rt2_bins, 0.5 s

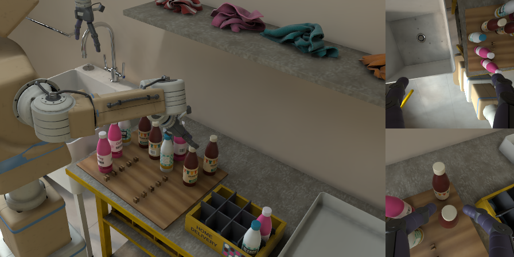R 543 -243 222, 62 -23 -75, -35 -94 0, 41, tips 0 -29 146, 0 28 146. L 454 280 454, 0 0 -100, 0 -100 0, 126, tips 0 75 146, 0 -74 147. Base. Camera -275 -959 1051, 61 54 -58, 70 -71 7

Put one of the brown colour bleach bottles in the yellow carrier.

0 128 129 105 127 126 130 191 128 132 128 128 124 128 128 128 128 128 128 128 0 128 128 128 128 128 128 128 128 128
